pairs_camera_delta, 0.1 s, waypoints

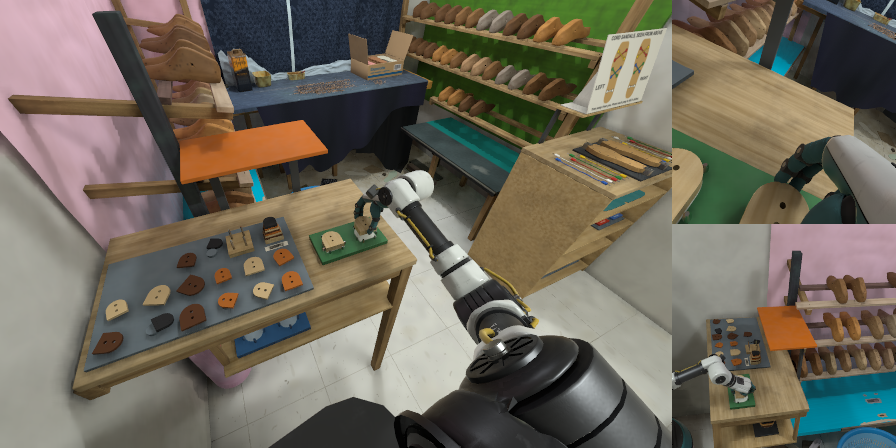R 87 -5 822, -25 77 58, -38 -63 67, 56, tips 15 10 124, 24 81 125, 6 81 125, -10 42 56, -22 42 51. Base. Head -31 44. Camera 624, 0 -72 -69

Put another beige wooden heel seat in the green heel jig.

position x=+0 y=+17 z=+17 rotation rx=+0.0 ry=+0.3 rz=-0.3 grip=-15 thumb thumb_x=+1 thumb_y=+11 thumb_z=-1 index index_x=-1 index_y=-6 index_z=-1 middle middle_x=+0 middle_y=-6 middle_z=-1 ring ring_x=+0 ring_y=+0 ring_z=+0 little little_x=+0 little_y=+0 little_z=+0 | base forward=+0 left=+0 turn_left=+0.0 | head pan=+0.6 tilt=+0.1
